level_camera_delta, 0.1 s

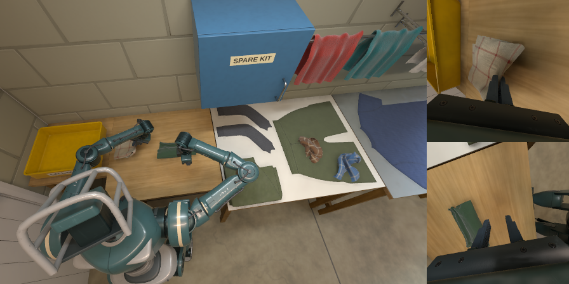R -112 927 410, 0 100 0, 10 0 -100, 33. L -458 1039 561, -57 82 -6, 82 57 8, 3. Base. Camera 1080, 2 87 49, 100 -2 0

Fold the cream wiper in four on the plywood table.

R500500500500500500500 L512511501499500509497 B500500500
